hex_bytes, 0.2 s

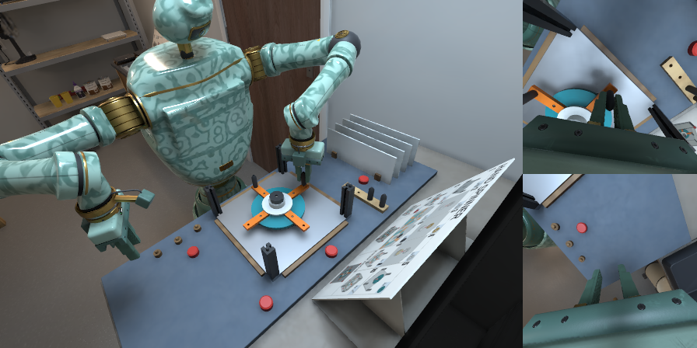R -339 453 332, 0 100 0, 31 0 -95, 30. L 56 543 601, 0 100 0, 93 0 -37, 14. Base. Camera 1452, -9 65 76, 99 13 0

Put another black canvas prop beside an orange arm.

800800800800800800BA280A7FA842800800800FF1800800800
